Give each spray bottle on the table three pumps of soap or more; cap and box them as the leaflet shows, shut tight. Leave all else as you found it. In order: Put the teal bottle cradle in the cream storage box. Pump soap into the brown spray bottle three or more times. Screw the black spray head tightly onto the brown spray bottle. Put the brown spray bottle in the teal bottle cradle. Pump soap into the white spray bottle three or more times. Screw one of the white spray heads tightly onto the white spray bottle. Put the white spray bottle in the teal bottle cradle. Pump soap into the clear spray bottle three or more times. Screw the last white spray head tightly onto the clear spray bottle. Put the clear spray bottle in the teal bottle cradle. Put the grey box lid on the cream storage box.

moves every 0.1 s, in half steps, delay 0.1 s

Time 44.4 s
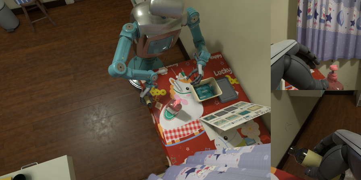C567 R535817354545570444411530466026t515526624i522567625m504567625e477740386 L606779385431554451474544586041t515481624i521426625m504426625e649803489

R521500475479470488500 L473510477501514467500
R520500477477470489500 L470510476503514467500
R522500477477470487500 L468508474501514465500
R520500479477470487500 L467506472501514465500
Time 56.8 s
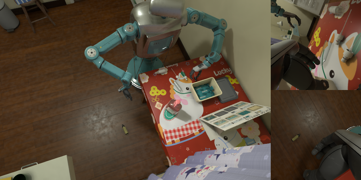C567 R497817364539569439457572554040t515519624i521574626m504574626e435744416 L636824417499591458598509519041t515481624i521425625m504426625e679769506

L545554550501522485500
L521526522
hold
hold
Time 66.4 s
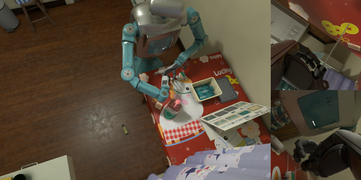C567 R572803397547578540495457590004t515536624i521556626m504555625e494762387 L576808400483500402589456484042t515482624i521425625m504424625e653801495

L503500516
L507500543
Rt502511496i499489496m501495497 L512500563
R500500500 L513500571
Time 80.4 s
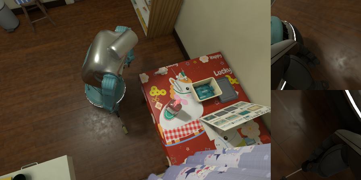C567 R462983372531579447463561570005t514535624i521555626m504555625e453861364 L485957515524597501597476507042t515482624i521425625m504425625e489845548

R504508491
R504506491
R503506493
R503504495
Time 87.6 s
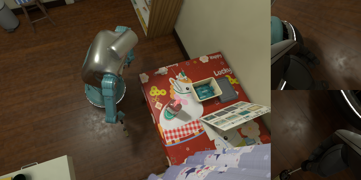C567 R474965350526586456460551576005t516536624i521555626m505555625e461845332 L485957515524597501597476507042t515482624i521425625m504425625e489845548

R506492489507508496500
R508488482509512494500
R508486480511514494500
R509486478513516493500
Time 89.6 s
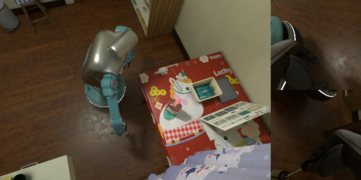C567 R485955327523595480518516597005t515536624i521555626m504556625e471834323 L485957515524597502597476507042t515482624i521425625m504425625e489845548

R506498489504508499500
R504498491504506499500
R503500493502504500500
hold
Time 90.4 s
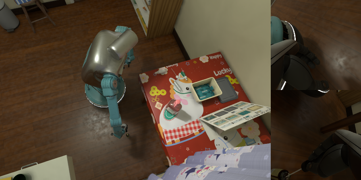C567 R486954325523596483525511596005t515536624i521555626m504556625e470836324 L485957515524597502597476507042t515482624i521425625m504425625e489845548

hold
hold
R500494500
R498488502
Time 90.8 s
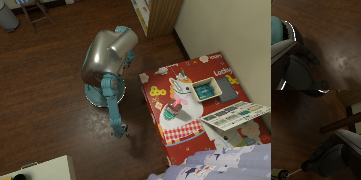C567 R486954325523596483525511596005t515536624i521555626m504556625e470836324 L485957515524597501597476507042t515482624i521425625m504425625e489845548

R497482505
R497480507
R495474507
R496470509
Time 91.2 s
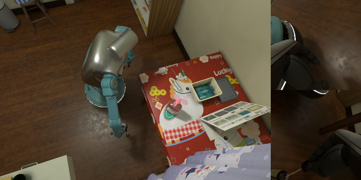C567 R485951325523596483525511596005t515536624i521555626m504556625e469832320 L485957515524597501597476507042t515482624i521425625m504425625e489845548

R494462510
R494458511
R493450514
R491446516
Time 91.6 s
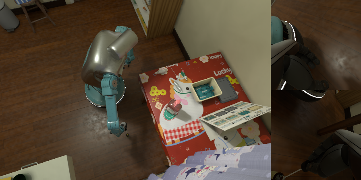C567 R484943327523596483525512596005t515536624i521555626m504556625e467823315 L485957515524597501597476507042t515482624i521425625m504425625e489845548

R491448514
R493456514502500500500
R496474509
hold
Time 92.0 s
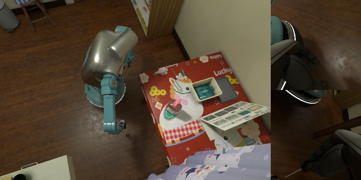C567 R483933331523596483525511596005t515536624i521555626m504556625e462813310 L485957515524597501597476507042t515482624i521425625m504425625e489845548

hold
hold
R483512524503502487500 L499506504500514500500
R463524549506504472500 L498512509500528498500
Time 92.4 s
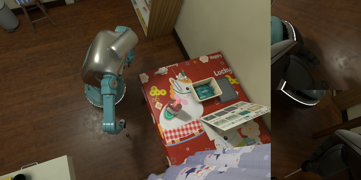C567 R483932331523596483525511596005t515536624i521555626m504556625e461812309 L485957515524597501597476507042t515482624i521425625m504425625e489845548

R451530560507506464500t500514495i499490496 L496514511500534498500
R455530559507506464500t501515495i499489496m500493497 L496516511500534498500
R455532559505506464500t501517494i499488495 L496516509499534496500
R456532561505508464500t501518493i499487495m500492496 L496514509501534496500
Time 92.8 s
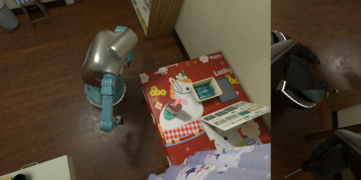C567 R475937342543589487529500596004t515536624i521555626m504555625e454823314 L485960517525597496596475485042t515482624i521425625m504425625e490846546

R454530561507508464500 L496514509502532498500
R455530559507506466500 L498514509500530498500
R459530558505506468500 L499510506500520498500
R463528555503506469500
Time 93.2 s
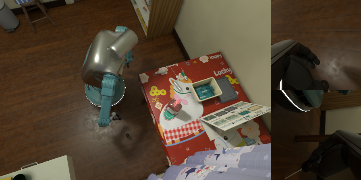C567 R467943355564576488533488594004t515536624i521555626m503555625e445839328 L484963519525596490589473463042t515482624i521425625m504425625e490848543

R472518539504504479500
R487508517
Rt500516494
R502500498498500500500t500512496i500490496m501494497
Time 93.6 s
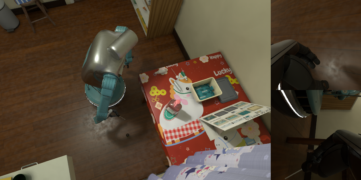C567 R461947363575565488533480592004t515536624i521555626m503555625e439850345 L484964519525596489587472460042t515482624i521425625m504425625e490848543

hold
hold
Ri499491497 B499500499
B493496493
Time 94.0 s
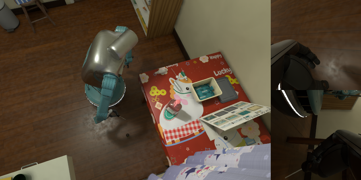C567 R462947363575565487533481593004t515536624i522554626m503555625e439850344 L484964519525596489588472460042t515482624i521425625m504425625e490848543

B484489484
L498498500 B473481475
B463475467
B455471460
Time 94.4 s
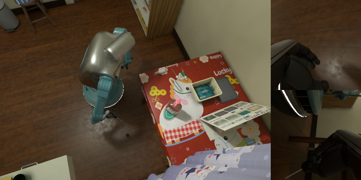C567 R451947358574566484537481591004t515536624i521555626m503555625e428850340 L480964513525596488586472457042t515482624i521425625m504425625e487848537

B450468455
B448466453
B448466452
B449467454
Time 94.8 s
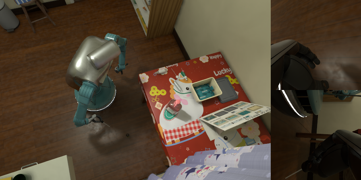C567 R415947346571565474548481585004t515536624i521555626m503555625e390850331 L464964496523596485579472446042t515482624i521425625m504425625e475848518

B452469457
B459473462
B467478469
B476484478
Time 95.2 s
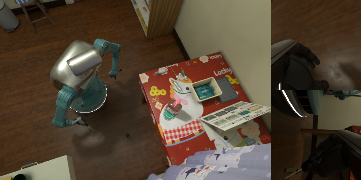C567 R378947338567565465559481578004t515536624i521555626m503555625e352850327 L447964481521596482571472436042t515482624i521425625m504425625e460848501

B486491488
B496497495
B501501494
B502501487
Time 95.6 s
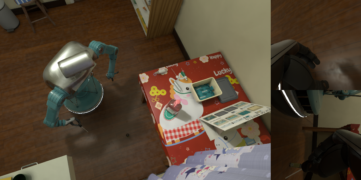C567 R366947337566565462563481575004t515536624i521555626m503555625e338850327 L441964476520596481568472432042t515482624i521425625m504425625e455848496

B501500478
B500500471
B500500463
B500500456
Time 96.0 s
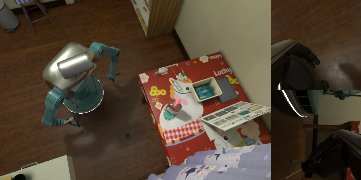C567 R361947337563565458567481571004t515536624i521555626m503555625e333850329 L444964471519596480564472428042t515482624i521425625m504425625e460848491

B501500449
B501501444
B502501438
B502501433
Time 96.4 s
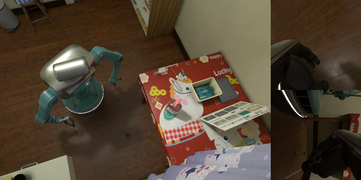C567 R347947338556565449577481560004t515536624i521555626m503555625e319850334 L450964458515596477553472419042t515482624i521425625m504425625e468848475

B502500428
B501500425
B501501422
B502501420
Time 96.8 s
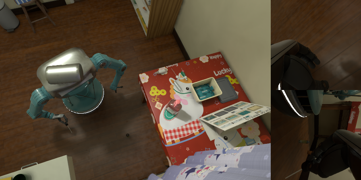C567 R329947343544565438589481542004t515536624i521555626m503555625e300850346 L455964438510596474534472410042t515482624i521425625m504425625e476848450

B502501419
B502501418
B502501418
B502501419
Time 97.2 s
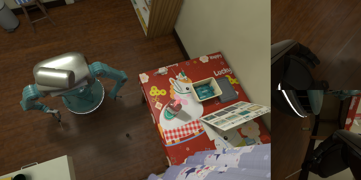C567 R309947354527565429596481519004t515536624i521555626m503555625e282850363 L455964415503596473511472404042t515482624i521425625m504425625e479848421

B502501421
B502501424
B502501427
B501501431
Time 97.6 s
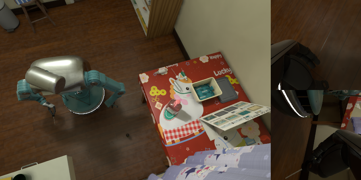C567 R293947368509565425598481495004t515536624i521555626m503555625e269850384 L449964392497596473487472405042t515482624i521425625m504425625e474848393

B501501436
B501500441
B502500447
B501501453
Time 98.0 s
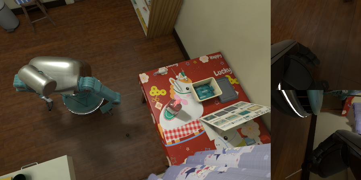C567 R283947383494565425595481476004t515536624i521555626m503555625e263850404 L441964375491596474468472409042t515482624i521425625m504425625e465848371

B501501460
B501500467
B501500475
B500500482
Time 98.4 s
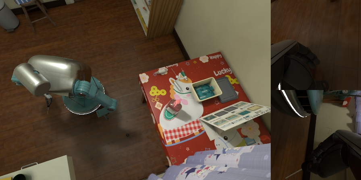C567 R279947393485565426591481464004t515536624i521555626m503555625e261850416 L434964366488596475457472414042t515482624i521425625m504425625e458848358

B500500490
hold
hold
hold
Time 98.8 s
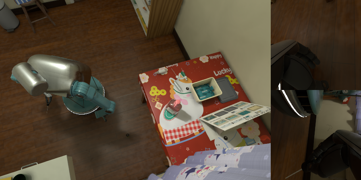C567 R277947396482565427590481461004t515536624i521555626m503555625e260850420 L432964363487596476454472415042t515482624i521425625m504425625e455848355

hold
B501502500
B503509498
B506520497
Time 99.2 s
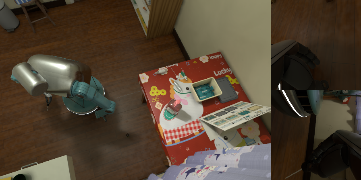C567 R278947396482565426590481461004t515536624i521555626m503555625e261850419 L432964363487596475454472415042t515482624i521425625m504425625e455848355

B510531495
B513540494
B515548492
B517555491
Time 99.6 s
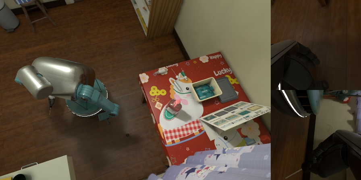C567 R288947390481565427589481460004t515536624i521555626m503555625e271850414 L442964355487596476453472416042t515482624i521425625m504425625e465848347

Rt500512496i499490496m501494497 B519559490
B520561490
B520561490
B519560491
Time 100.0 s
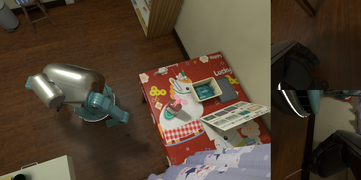C567 R310947379479565427588481457004t515535624i522554626m504555625e294850403 L463964339486596476451472418042t515482624i521425625m504425625e486848330

B518556491
B516551492
B514544493
B511535494
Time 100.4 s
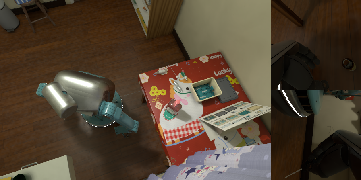C567 R331947367477565428587481455004t515535624i522554626m504555625e316850391 L483964323485596477448472419042t515482624i521425625m504425625e506848313

B508524496
B505514498
hold
hold
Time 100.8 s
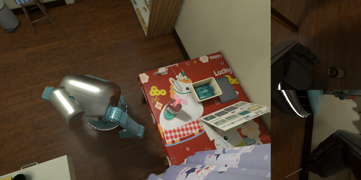C567 R341947361476565428586481453004t515535624i522554626m504555625e326850385 L492964315485596477447472420042t515482624i521425625m504425625e515848305

hold
hold
hold
L502524500505500497500
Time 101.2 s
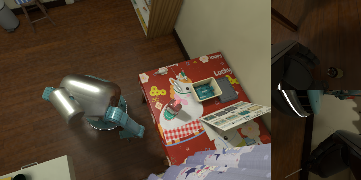C567 R341947361476565428586481454004t515535624i522554626m504555625e326850385 L492964315485596477447472420042t515482624i521425625m504425625e514848305

L504546499509498494500
L503552497511498494500
Rt501513496 L502546500509500494500
L502538500505500497500
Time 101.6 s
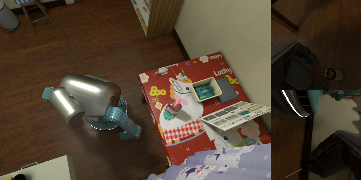C567 R341947361476565428586481454004t515535624i522554626m504555625e326850385 L493971315488598482447478418042t515482624i521425625m504425625e506853305

L500530500
L502524500502500498500
L500522500
L500522498
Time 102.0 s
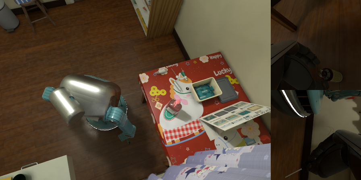C567 R341947360476565428586481454004t515535624i522554626m504555625e326850385 L493978315490598485447482417042t515482624i521425625m504425625e496858307

L500520500
L500512500
hold
hold
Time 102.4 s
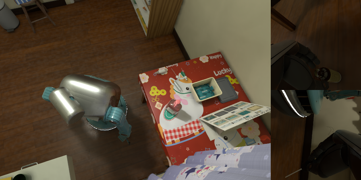C567 R341947361476565428586481454004t515535624i522554626m504555625e326850385 L493982315490598485447482417042t515482624i521425625m504425625e488860310

L500500500
hold
hold
hold
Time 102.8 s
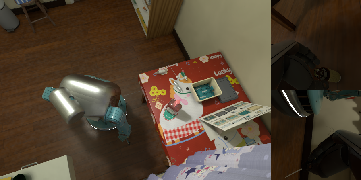C567 R341947361476565428586481454004t515535624i522554626m504555625e326850385 L493982315490598485447482417042t515482624i521425625m504425625e488860310

L498500502
hold
hold
Rt502513496
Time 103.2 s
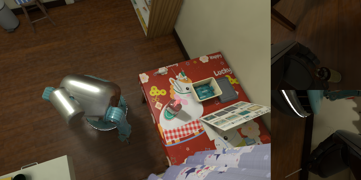C567 R341947361476565428586481454004t515535624i522554626m504555625e326850385 L493982315491598485447482417042t515482624i521425625m504425625e488860310

hold
hold
Lt500495500i500505500m500504500
hold
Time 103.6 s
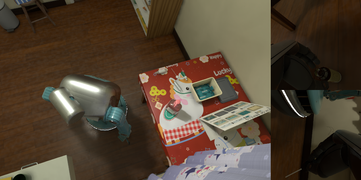C567 R341947361476565428586481454004t515535624i522554626m504555625e326850385 L493982315490598485447482417042t515482624i521425625m504425625e488860310

Li500505500m500504500
Lt500497500i500505500m500504500
Lt500497500i500505500m500504500
Li500505500m500504501
